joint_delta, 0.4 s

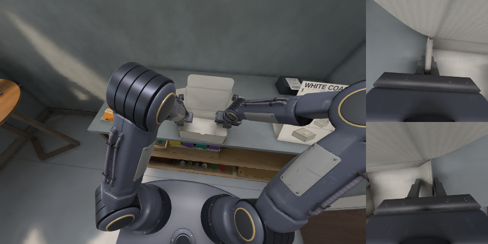R joints -9 27 2 116 -53 27 57, 480 -150 46, 38 4 -93, -5 -100 -6, 35. L joints -53 46 -39 115 -29 6 51, 499 63 24, 52 -2 -85, -3 -100 0, 10. Torso joints 411. Base. Head 7 54. Camera 42 8 635, 58 7 -81, 12 -99 0

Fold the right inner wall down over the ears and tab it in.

R331546302555082391946486 L481539471508508454520499 B500500500 E501500
